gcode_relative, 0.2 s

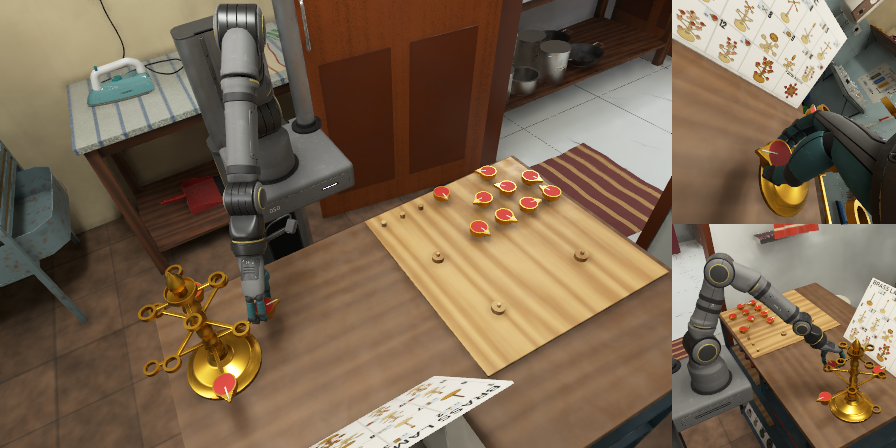R 471 -167 117, -1 0 -100, 86 -50 -1, 35, tips 13 15 104, 18 63 105, 3 63 105. Base. Camera 1013 -186 830, -66 24 -71, 44 89 -12

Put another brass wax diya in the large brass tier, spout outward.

G91 G1 X-0.3 Y0.0 Z1.3 A0.0 B0.0 C0.0 S40.3
M100 (thumb) -0.8 -17.1 2.9
M100 (index) 0.7 11.1 1.3
M100 (middle) -1.2 8.2 1.6
